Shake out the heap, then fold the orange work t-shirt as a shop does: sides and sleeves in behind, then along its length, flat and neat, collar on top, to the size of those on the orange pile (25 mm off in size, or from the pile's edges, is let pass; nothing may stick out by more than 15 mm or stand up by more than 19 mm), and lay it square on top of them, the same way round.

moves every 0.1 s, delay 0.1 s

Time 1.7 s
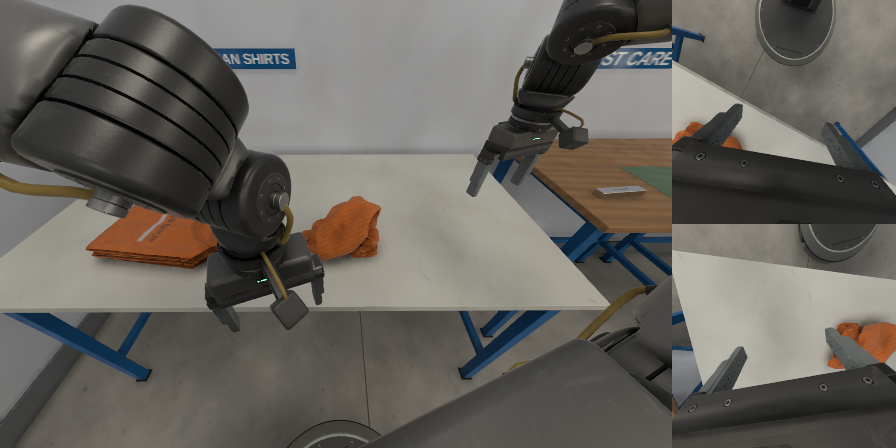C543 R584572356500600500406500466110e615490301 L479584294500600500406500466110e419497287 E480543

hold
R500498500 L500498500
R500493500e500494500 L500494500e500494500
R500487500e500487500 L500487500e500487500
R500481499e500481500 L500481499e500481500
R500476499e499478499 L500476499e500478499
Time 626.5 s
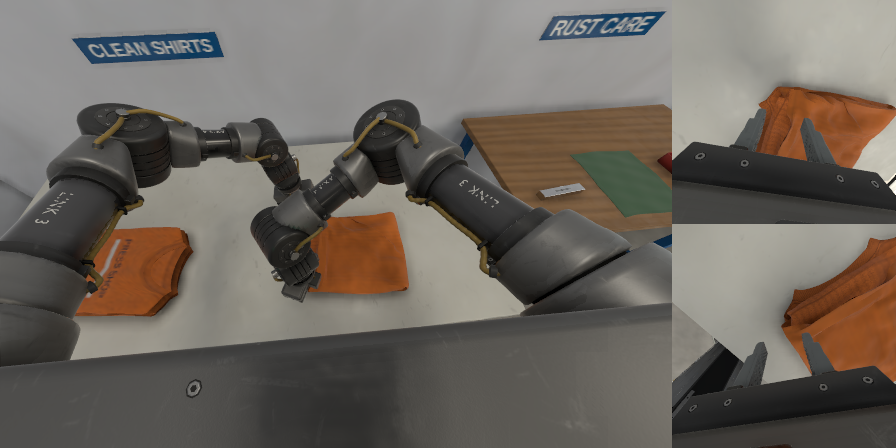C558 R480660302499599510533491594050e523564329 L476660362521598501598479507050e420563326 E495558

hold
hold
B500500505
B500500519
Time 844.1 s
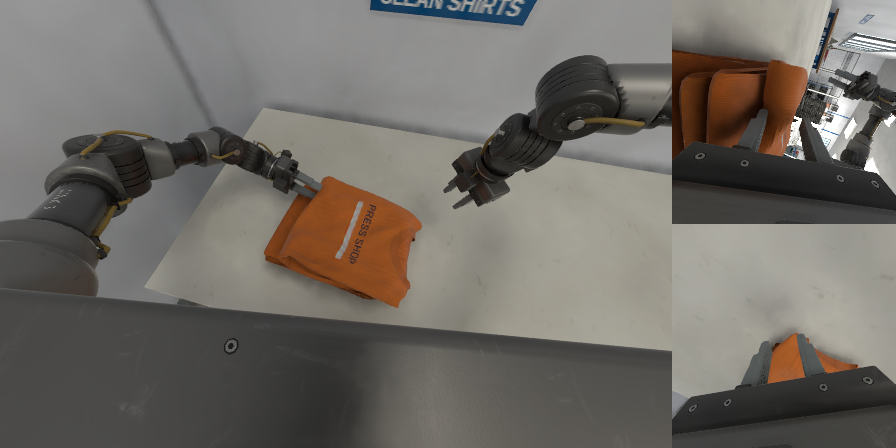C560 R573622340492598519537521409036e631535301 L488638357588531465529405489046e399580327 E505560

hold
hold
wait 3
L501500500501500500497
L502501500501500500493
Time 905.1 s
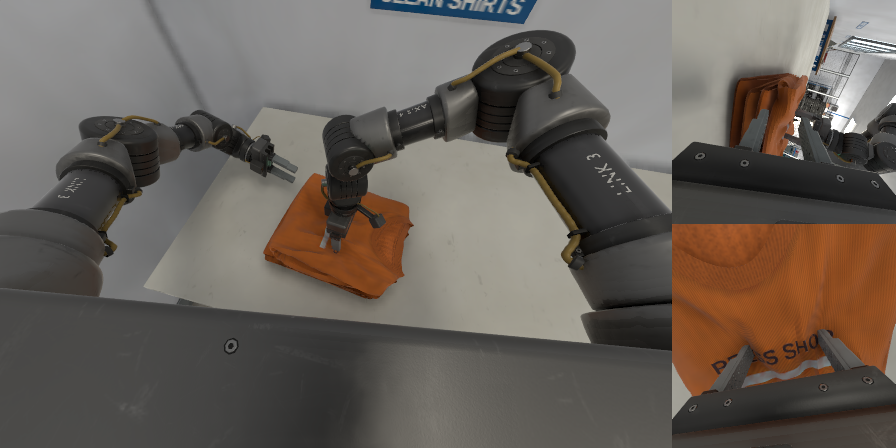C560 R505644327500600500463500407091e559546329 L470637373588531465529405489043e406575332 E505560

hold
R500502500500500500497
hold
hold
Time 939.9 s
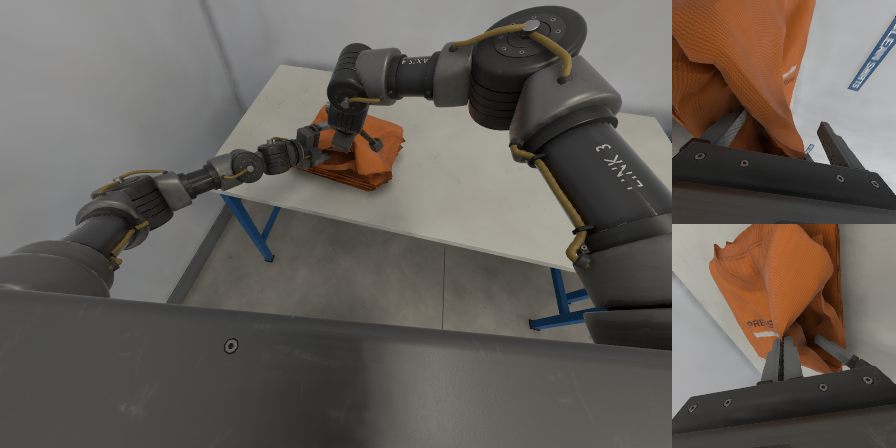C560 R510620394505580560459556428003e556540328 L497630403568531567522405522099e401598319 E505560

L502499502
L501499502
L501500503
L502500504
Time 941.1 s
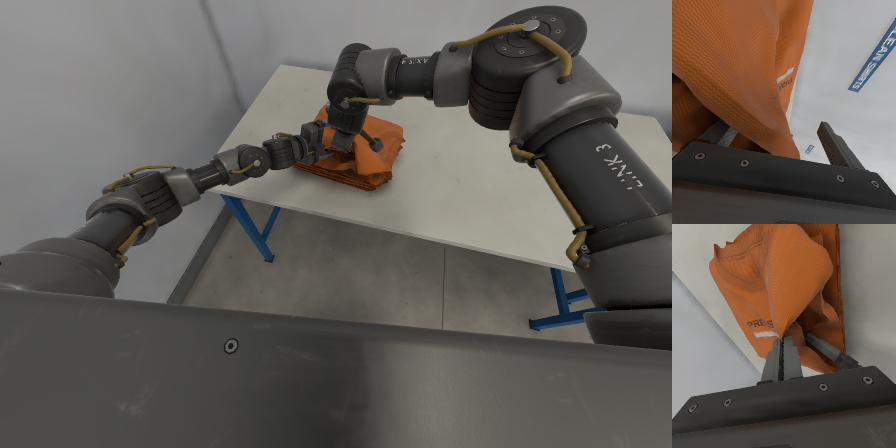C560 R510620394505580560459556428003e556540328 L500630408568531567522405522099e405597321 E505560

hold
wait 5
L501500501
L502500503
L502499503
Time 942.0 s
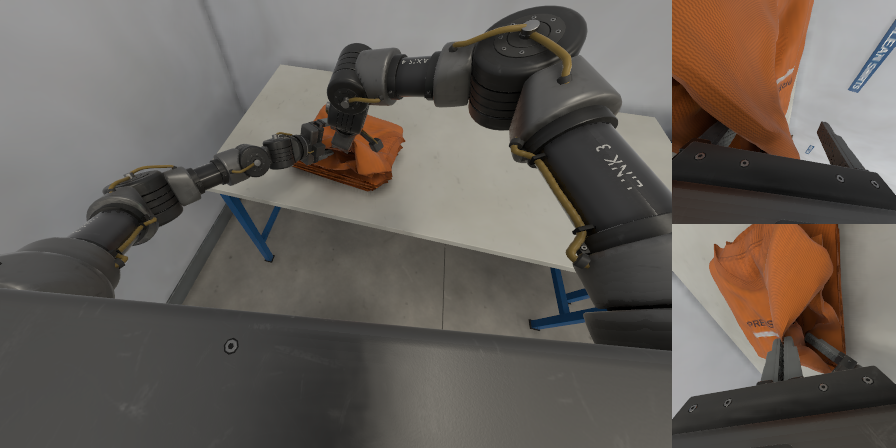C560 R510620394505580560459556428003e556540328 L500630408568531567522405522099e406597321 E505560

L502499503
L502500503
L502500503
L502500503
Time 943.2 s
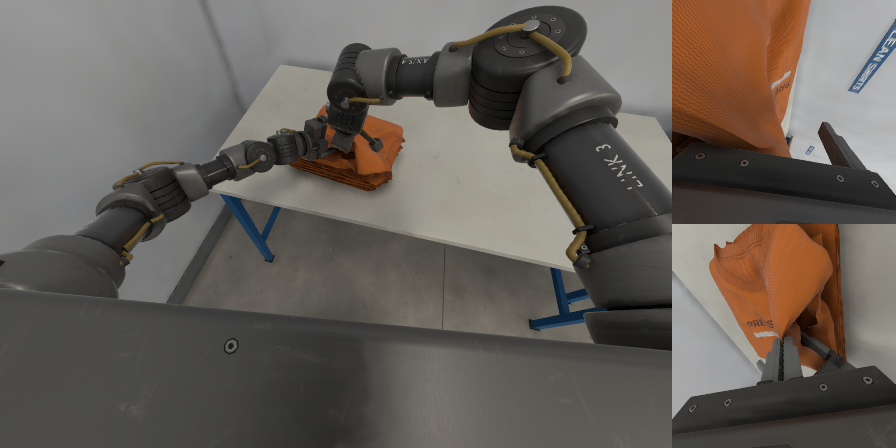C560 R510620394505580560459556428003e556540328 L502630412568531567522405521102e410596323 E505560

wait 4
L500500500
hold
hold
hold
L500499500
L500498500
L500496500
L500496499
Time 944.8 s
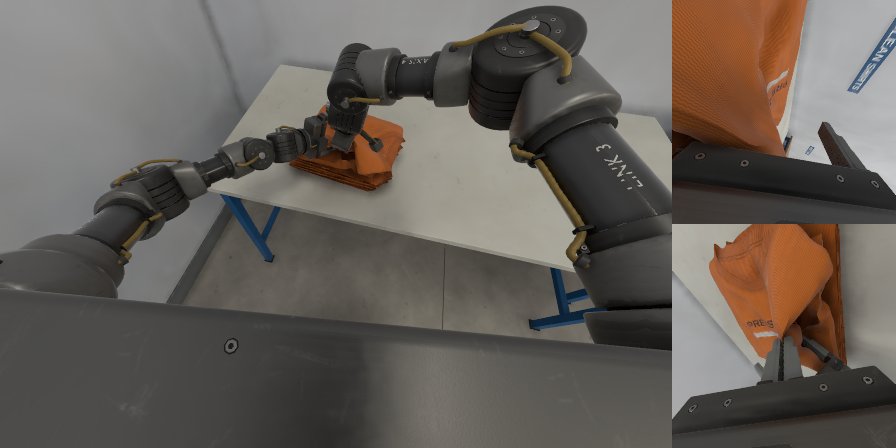C560 R510620394505580560459556428003e556540328 L502628412568531567522405521102e408595323 E505560

L494498493
L492497491
L491497489500500499497
L491498488
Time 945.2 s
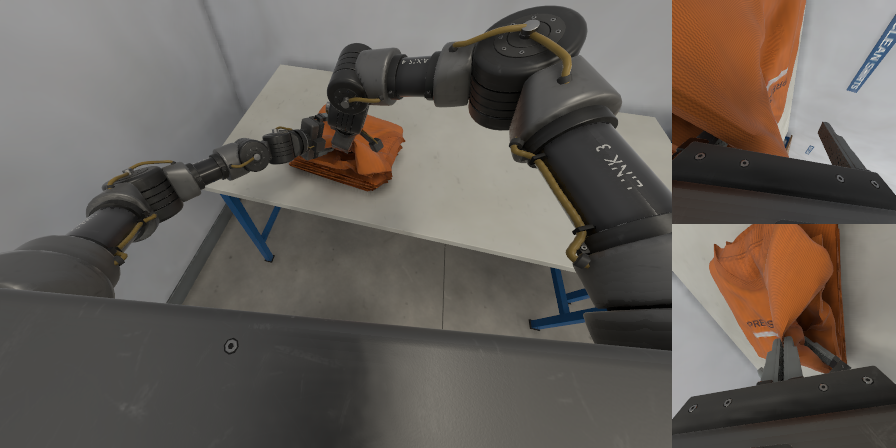C560 R510620394505580560459556428003e556540328 L499627409568531567522405521102e404596321 E505560

L490498487500500500500e484497494
L490497488
L489498488
L489499488
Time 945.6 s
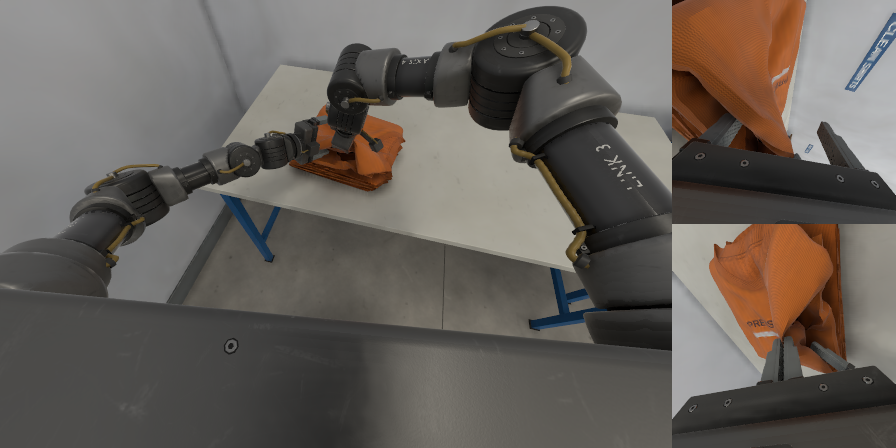C560 R510621394505580560459556428003e556541328 L495626404568531567522405521099e397595319 E505560

L489498488
L489498487500500500497
L488498486
L487498486
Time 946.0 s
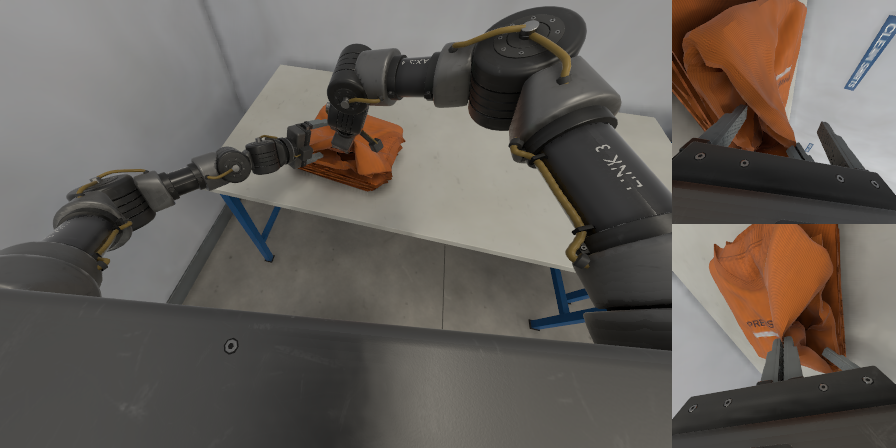C560 R510621394505580560459556428003e556541328 L490626398568531567522405522099e391595315 E505560

L487498485500500500497
L487498485
L486499485
L487499486
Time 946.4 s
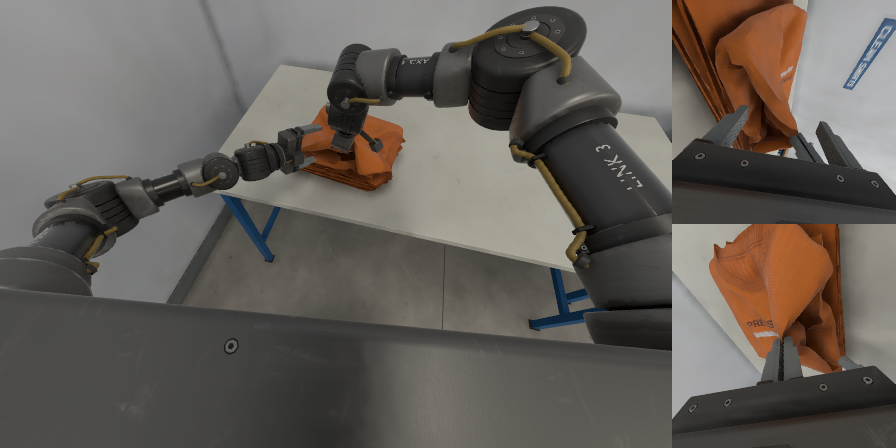C560 R510621394505580560459556428003e556541328 L485625393567531567522405522095e384594311 E505560

L488499487
L491499490
L494499493
L497499496
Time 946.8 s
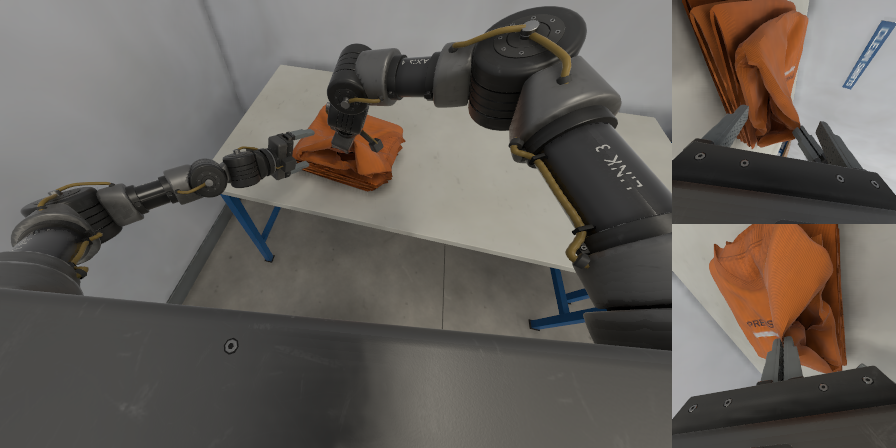C560 R510621394505580560459556428003e556541328 L480624388568531567522405522095e380594307 E505560

hold
hold
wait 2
R500500501
R501501502
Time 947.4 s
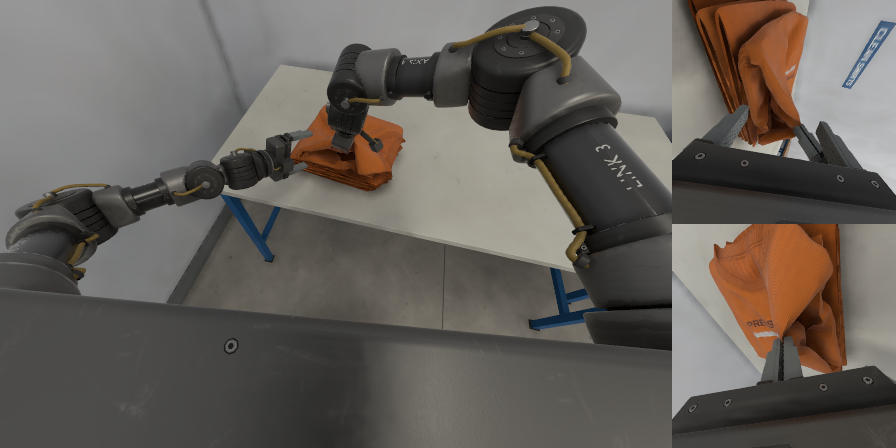C560 R510621395505580560459556428003e556541328 L480624387568531567522405522095e379594307 E505560

R501502503
R502503504
R501504505
R501504505
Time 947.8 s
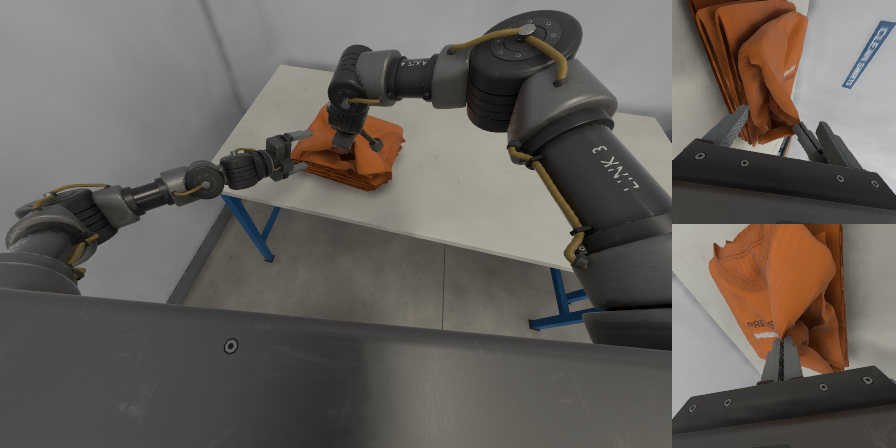C560 R510622396505580560459556428003e556542328 L480624387568531567522405522095e379594307 E505560

R501505504
R501505503
R500506502
R500505501
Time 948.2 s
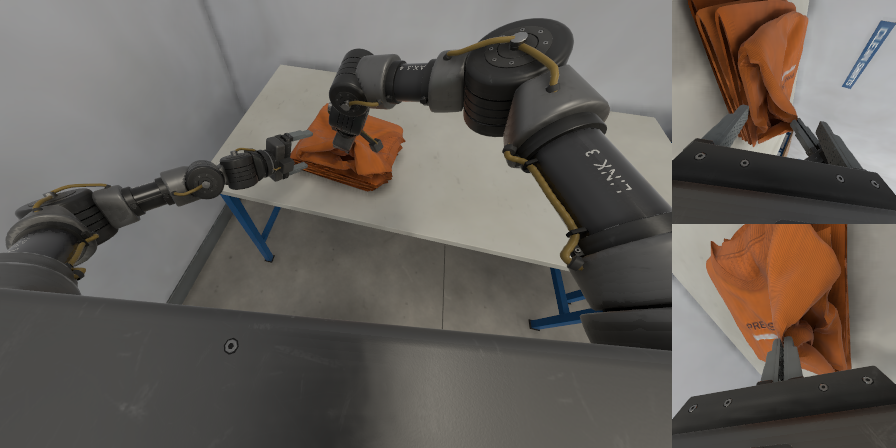C560 R511624398505580560459556428003e555544328 L480624387568531567522405522095e379594307 E505560

R500506500
R500506500
R499507499
R499506498
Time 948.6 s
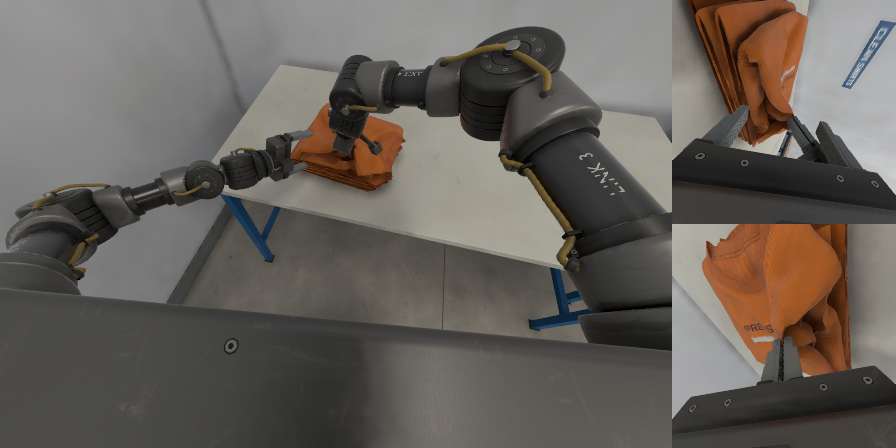C560 R510627398505580560459556428003e555546328 L480624387568531567522405522095e379594307 E505560

R499507498e497502500
R499506498
R498505497
R499505496
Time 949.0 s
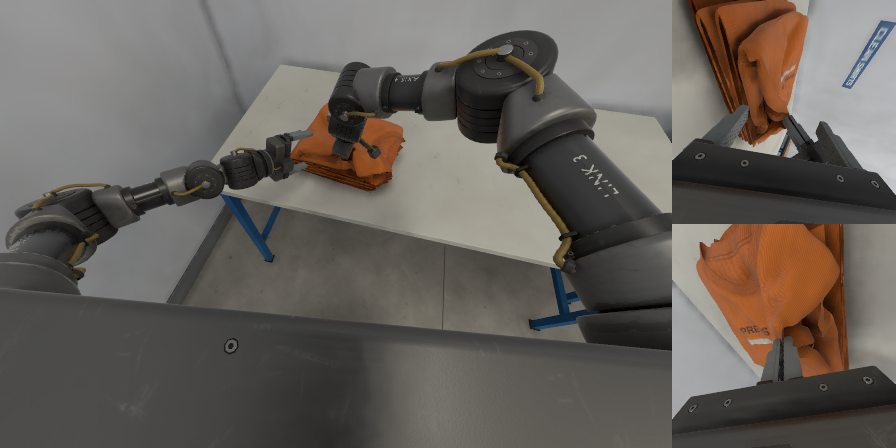C560 R510629397505580560459556428003e554546328 L480624387568531567522405522095e379594307 E505560

R499505496
R499504496
R498503495
R498503494
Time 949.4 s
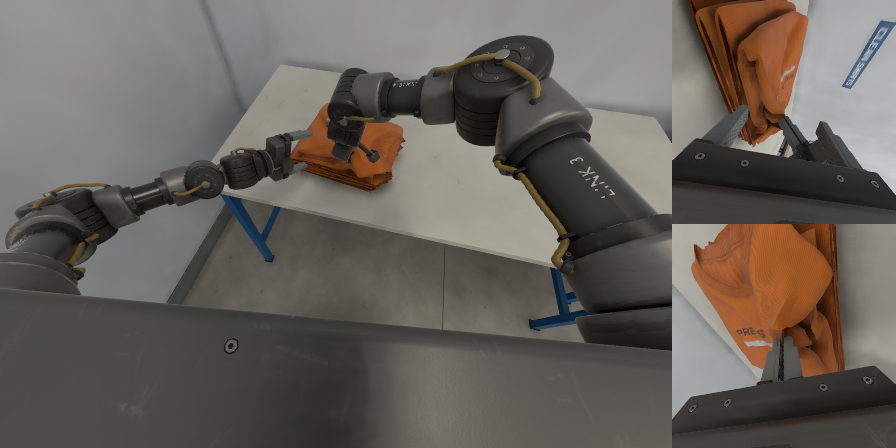C560 R509631395505580560459556428003e554548328 L480624387568531567522405522095e379594307 E505560

R498504494
R499504494
R499504494
R499504494
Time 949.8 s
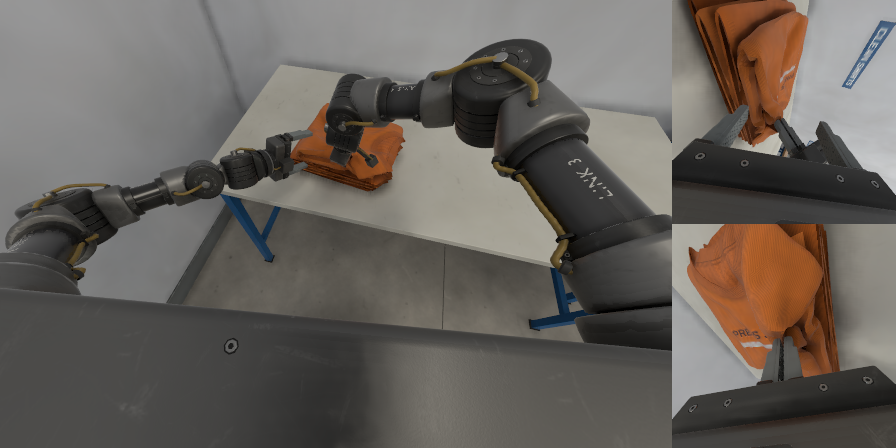C560 R508632393505580560459556428003e554548328 L480624387568531567522405522095e379594307 E505560

R498504494
R498504494
R498504495
R499504495
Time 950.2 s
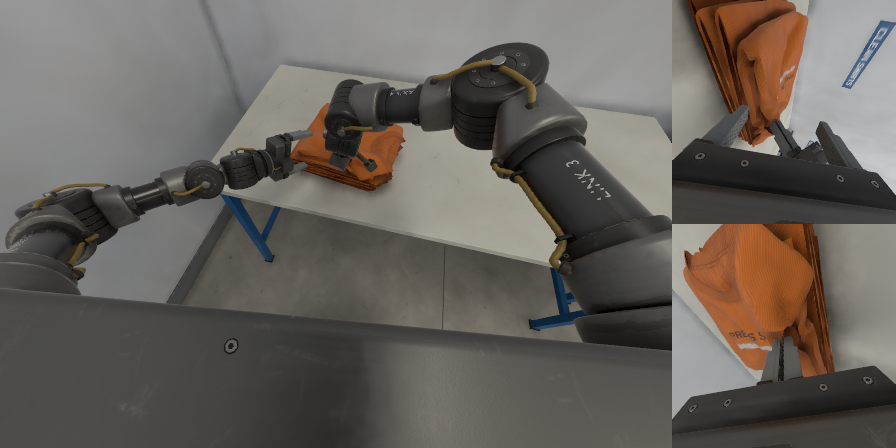C560 R508634390505580560459556428003e554549328 L480624387568531567522405522095e379594307 E505560

R499503495
R499503494
R499503495
R499503495
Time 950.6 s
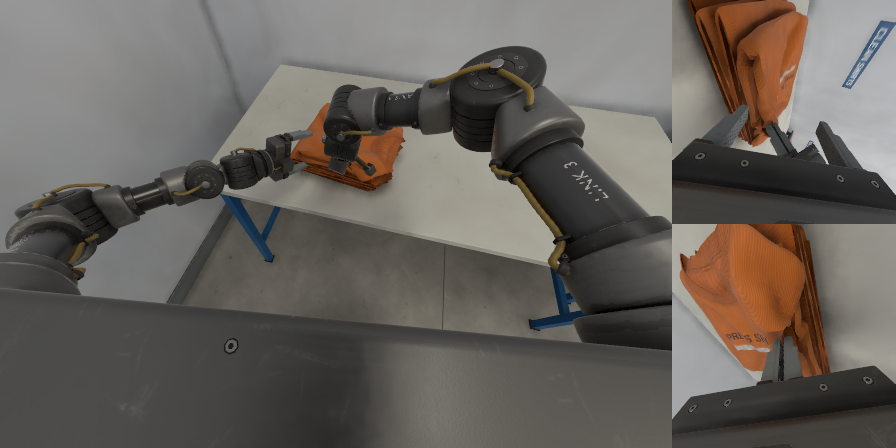C560 R507636388505580560459556428003e554550328 L480624387568531567522405522095e379594307 E505560

R499502497
R499501498
hold
R500500499
hold
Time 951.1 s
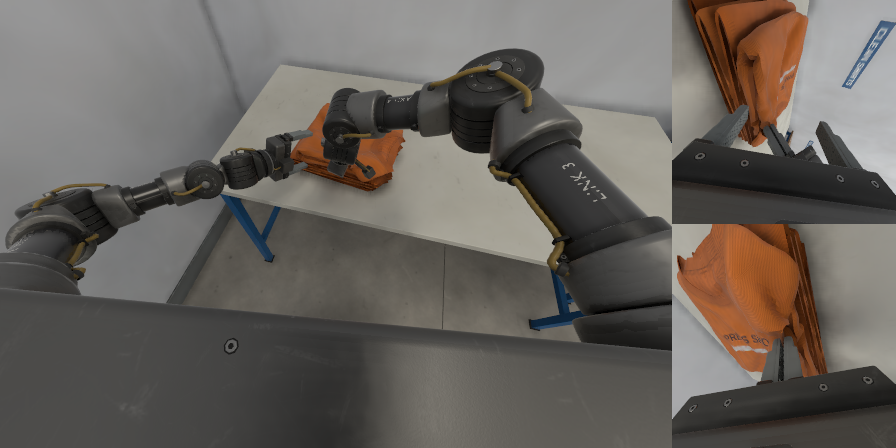C560 R507636387505580560459556428003e554551328 L480624387568531567522405522095e379594307 E505560

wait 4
R501500501500501500510
R501500502500501500506
R502500503
R502499504500500500504
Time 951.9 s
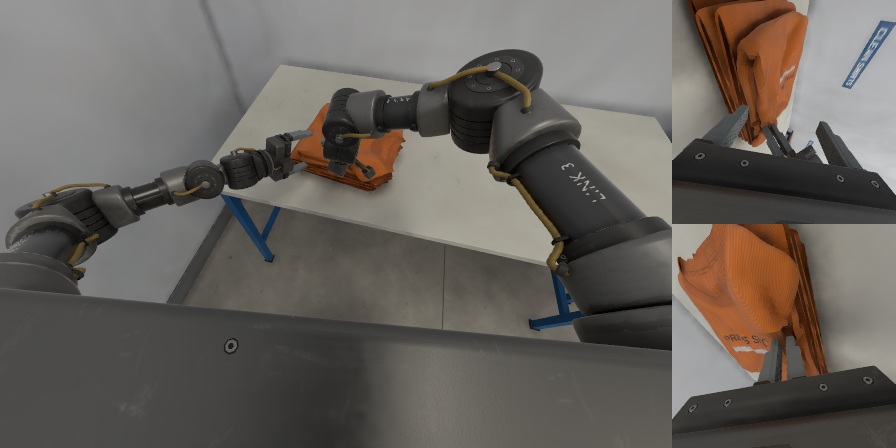C560 R507636388506580560458556428008e554551328 L480624387568531567522405522095e379594307 E505560

R503499504
R502499503500500501517
R502498502
R502498501500500500507
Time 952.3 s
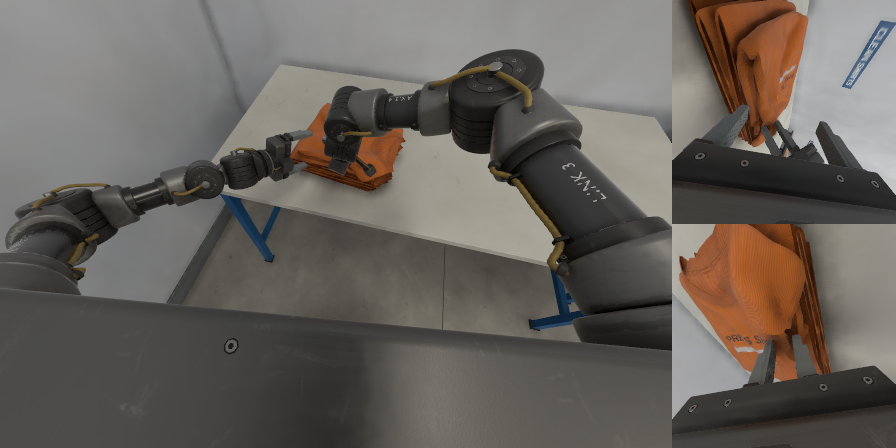C560 R508636389505580559458556428026e555551328 L480624387568531567522405522095e379594307 E505560

R501497501
R501497500
R500496499
R500495497500500500505
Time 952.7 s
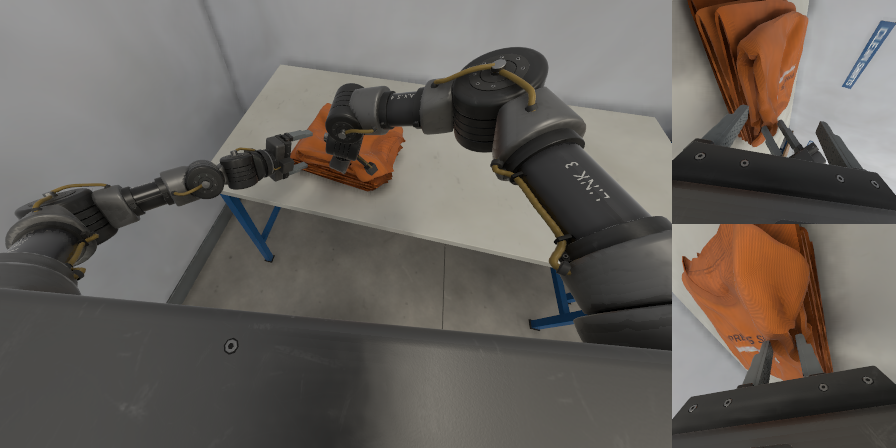C560 R509635389506580559458556428033e555550328 L480624387568531567522405522095e379594307 E505560

R499493495e499492500
R499493493
R499493492
R501492493
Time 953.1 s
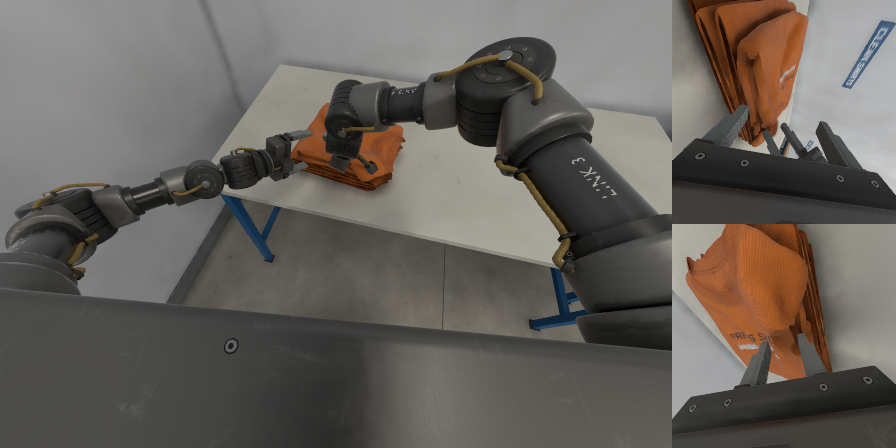C560 R508632387506580559458556428038e555547328 L480624387568531567522405522095e379593307 E505560

R503492491
R507492489500500500503
R511492488
R514492488500500500504
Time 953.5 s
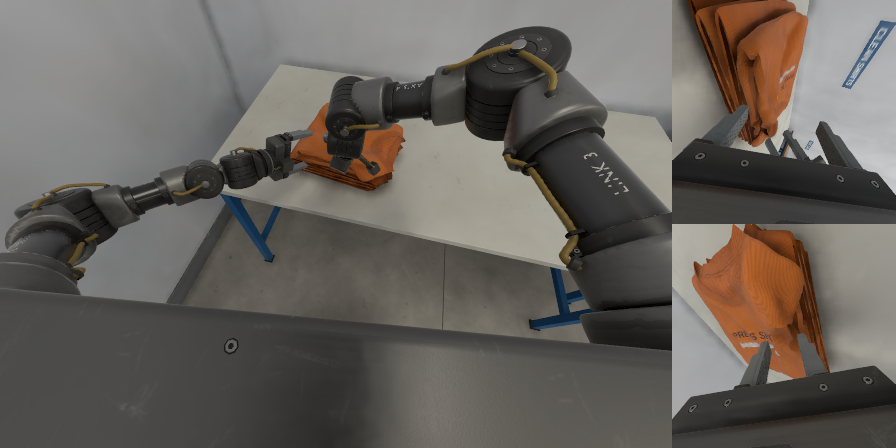C560 R510629383506580560458556429039e559544328 L480624387568531567522405522095e379593307 E505560

R515493488
R515496488
R515499489
R515501490
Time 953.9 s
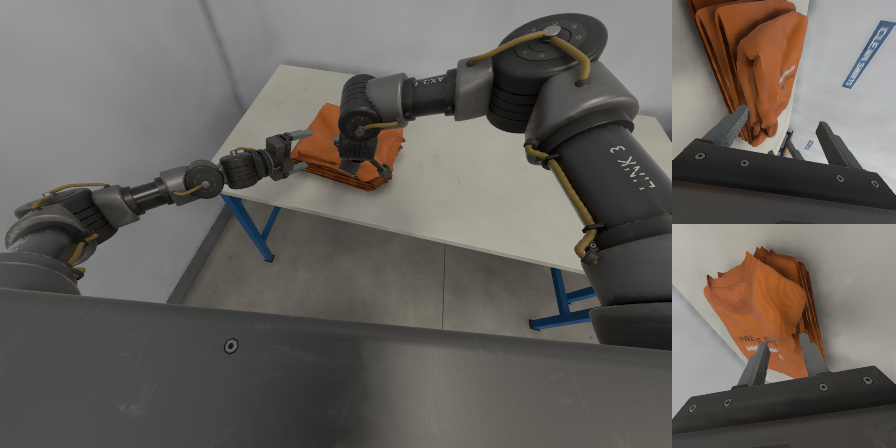C560 R516627378505580560458556428042e566542329 L480624387568531567522405521095e379593307 E505560

R515502491e513495499
R515503492
R514503493
R513504494 L500500500
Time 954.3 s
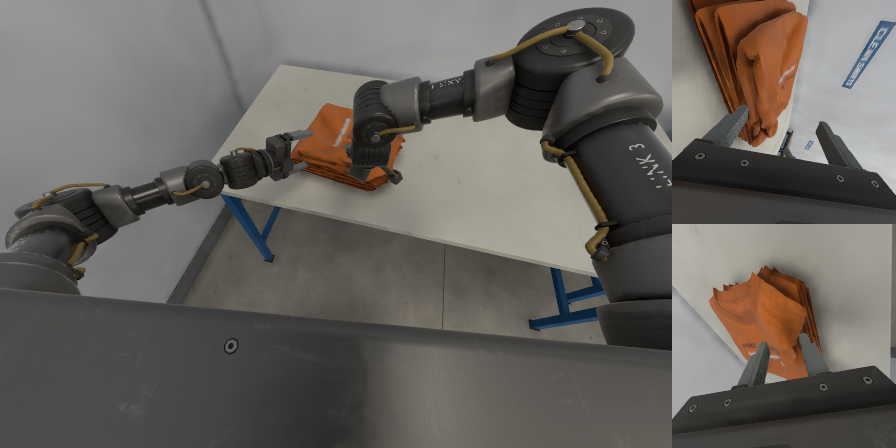C560 R522628375505580560458556429042e571541328 L480624387568531567522405522095e379594307 E505560

R510504495
R507504497
hold
hold
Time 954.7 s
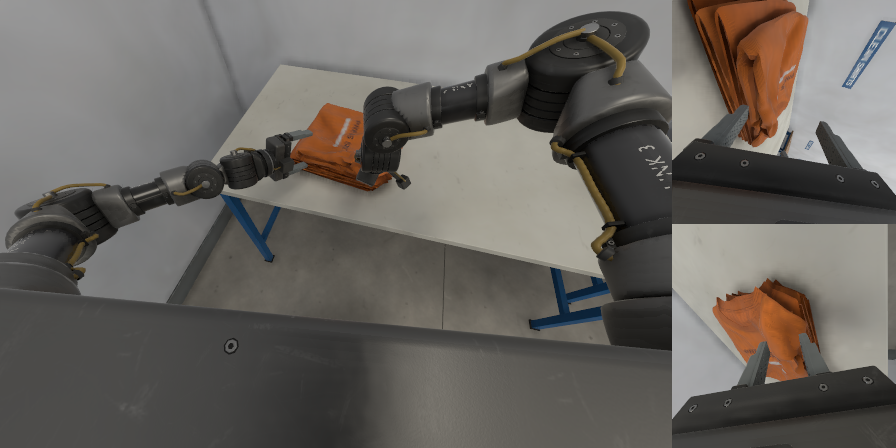C560 R526629373505580560458556428042e574542328 L480624387568531567522405522095e379594307 E505560

hold
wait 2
R501500501499498500500
R502501502499495499500
R503502503499492498500
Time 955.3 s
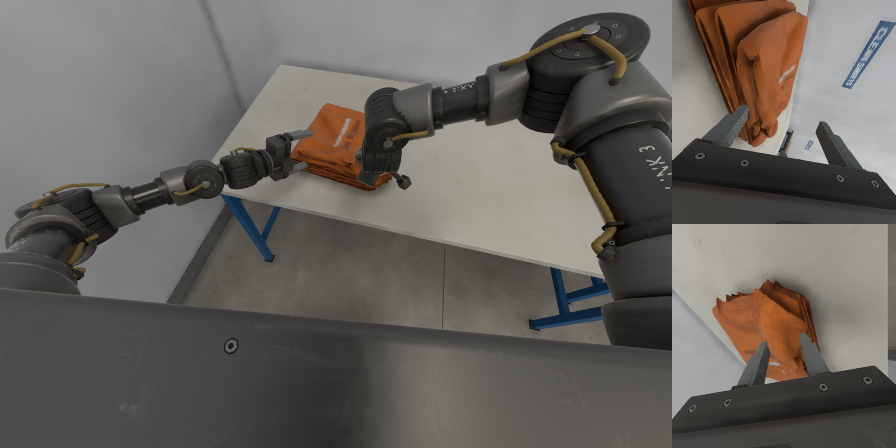C560 R526629374505581559460556427042e576542328 L480624387568531567522405522095e379594307 E505560

R504503503498489497500
R504504504497487497500
R505504505497486496497
R504505505497485496500
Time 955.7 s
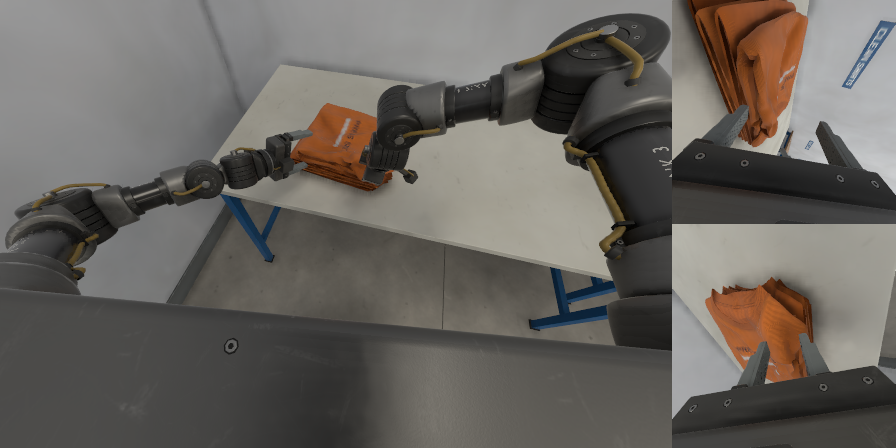C560 R527631375499582557474555420042e581542327 L480624387568531567522405522095e379594307 E505560

R504505504497484496500
R503505504497484496500e512497497
R503505503497485496500
R503505503497485496500
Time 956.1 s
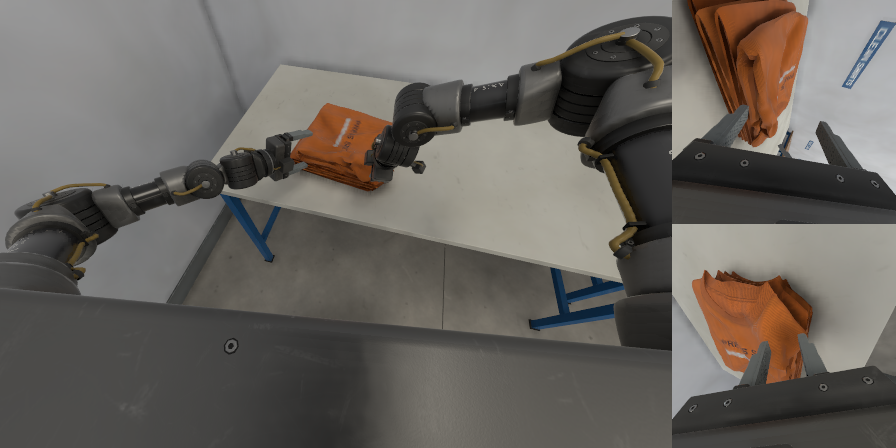C560 R529633377492585552496552415039e586541326 L480624387568531567522405522095e379594307 E505560

R503505502497485496500
R503505502497484496500
R501506502497484496500
R501506502497485497500
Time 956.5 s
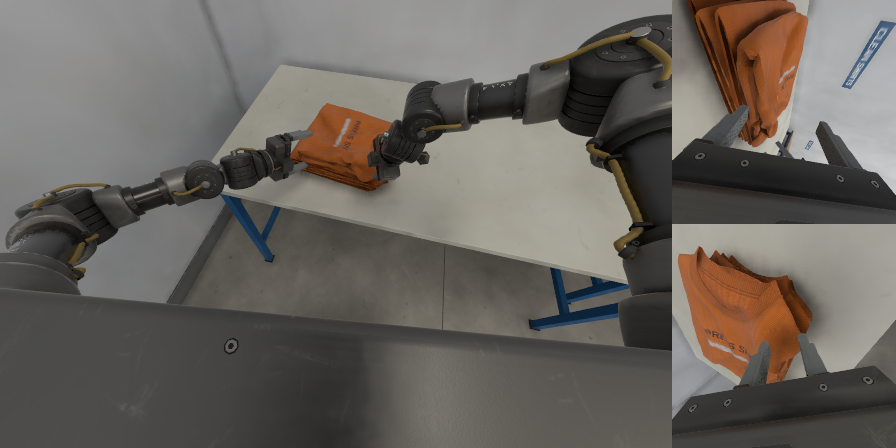C560 R530635378486588546518548414039e588542326 L480624387568531567522405522095e379594307 E505560

R500506501497486497500
R501505500498490497500
R500506500499494498500
R500506501
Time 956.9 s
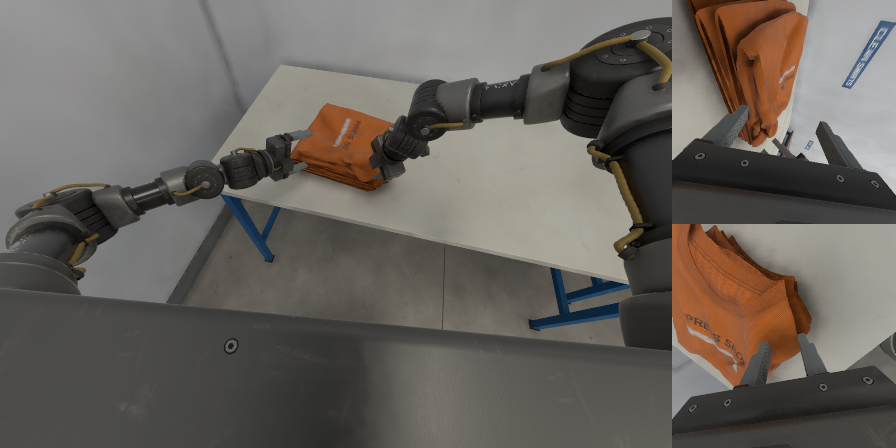C560 R530638378483590540535544417039e588542326 L480624387568531567522405522095e379594307 E505560

R500506501e497502501
R501506501
R500506501
R500506500
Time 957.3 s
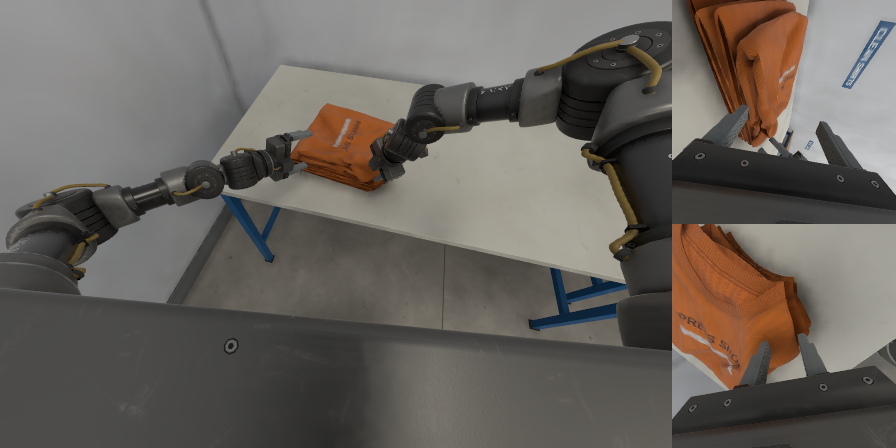C560 R530641379483590540536544418039e588544326 L480624387568531567522405522095e379594307 E505560

R500505500
R500503500
R500502500
R500501500
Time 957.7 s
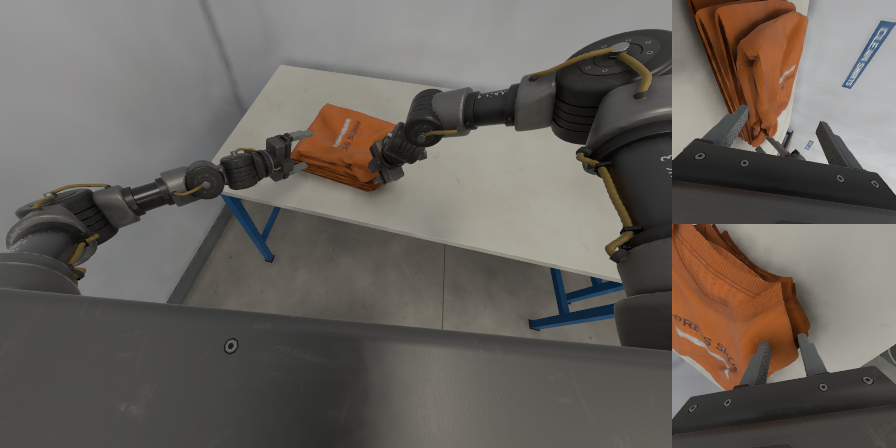C560 R530642379483590540536544417039e587545326 L480625387568531567522405522095e379594307 E505560

hold
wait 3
R500500500500500500497
R500501500
R500502500
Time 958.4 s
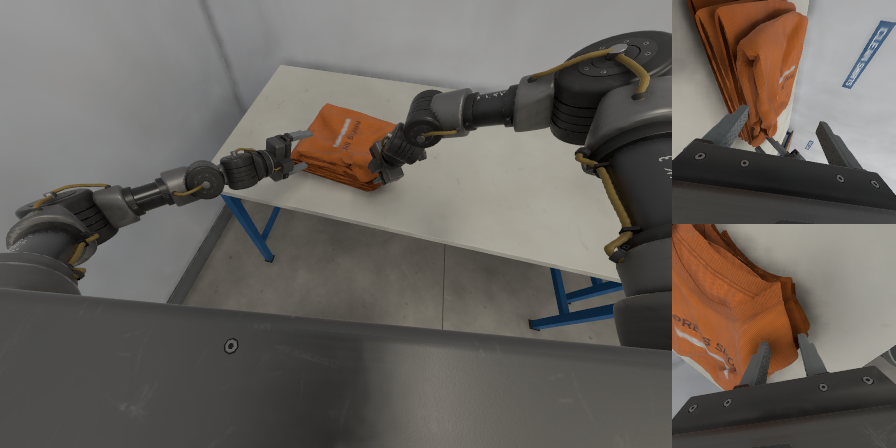C560 R530643379483590540536544417037e587546326 L480624387568531567522405522095e379594307 E505560

R500502500
R499502500
R499502500
R499502501
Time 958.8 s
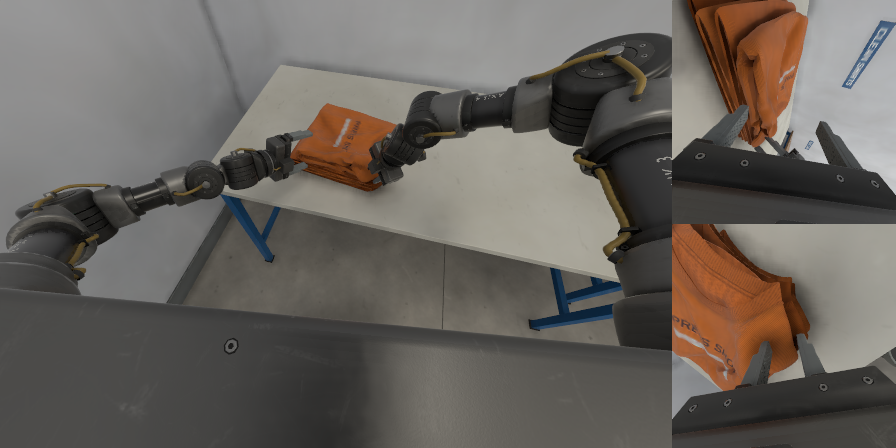C560 R530644379483590540536544417036e587546326 L480624387568531567522405522095e379594307 E505560

R500502501
R500500500
hold
hold
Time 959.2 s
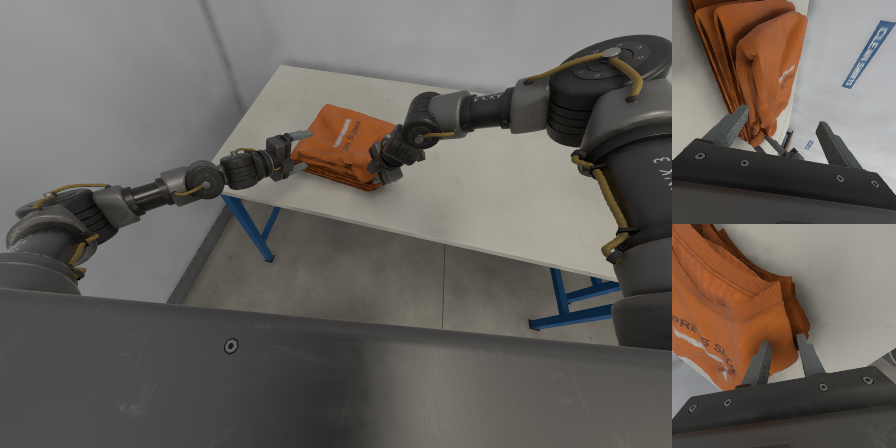C560 R530644379483590540536543417036e587546326 L480624387568531567522405522095e379594307 E505560

hold
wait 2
R500500500500500500496
R500500501500500500494
hold
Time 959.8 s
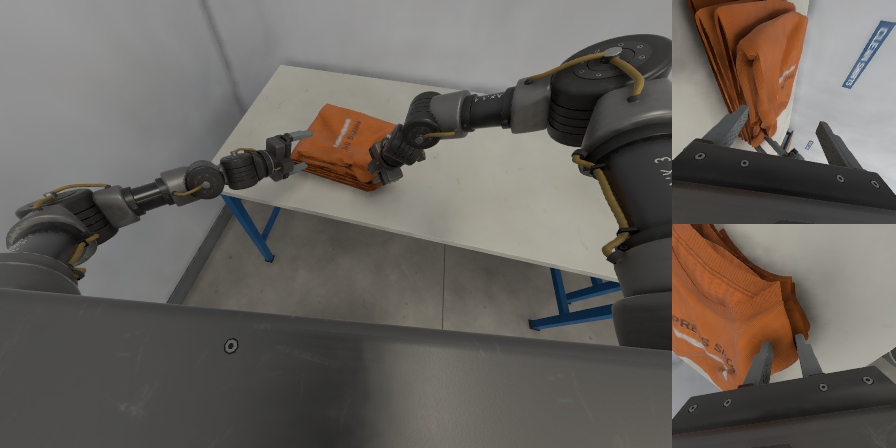C560 R530644380483590540536544417030e587546326 L480624387568531567522405522095e379594307 E505560

R500500501500500500497
R500500501
hold
hold
R500500500501500500497
